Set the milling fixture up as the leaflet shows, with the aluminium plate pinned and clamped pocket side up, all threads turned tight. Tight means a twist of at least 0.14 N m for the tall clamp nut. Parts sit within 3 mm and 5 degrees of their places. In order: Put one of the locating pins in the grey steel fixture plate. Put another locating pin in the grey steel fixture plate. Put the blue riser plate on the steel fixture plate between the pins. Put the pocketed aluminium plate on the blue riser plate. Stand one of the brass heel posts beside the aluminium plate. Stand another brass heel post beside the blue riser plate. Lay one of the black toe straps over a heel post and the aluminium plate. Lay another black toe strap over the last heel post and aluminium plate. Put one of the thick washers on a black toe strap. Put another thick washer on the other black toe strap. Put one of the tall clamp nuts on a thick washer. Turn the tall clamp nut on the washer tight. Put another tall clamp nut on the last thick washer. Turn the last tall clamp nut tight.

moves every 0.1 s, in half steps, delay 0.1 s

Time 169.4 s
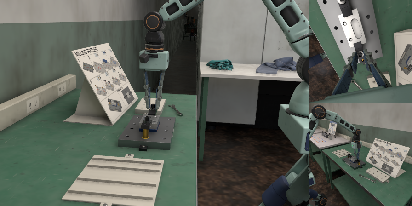C514 R501573541501600501401501516020e575460520

R500500500499396499500e507502531
R500502500500398500500
R500500500500398500500
R500500500499398499500
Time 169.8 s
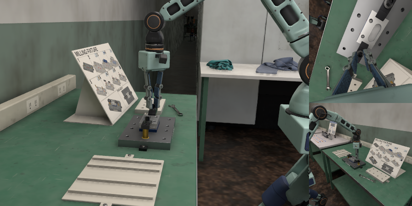C514 R501573541501600501425501434020e577461526

R500500500499398499500
R500500500500396500500
R500500500500398500500
R500500500499398499500
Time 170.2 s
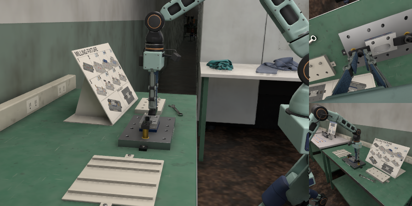C514 R501572541501600501493501400020e578461531

R500500500499398499500
R500500500500396500500e507508534
R500500500500398500500
R501500501500398500500
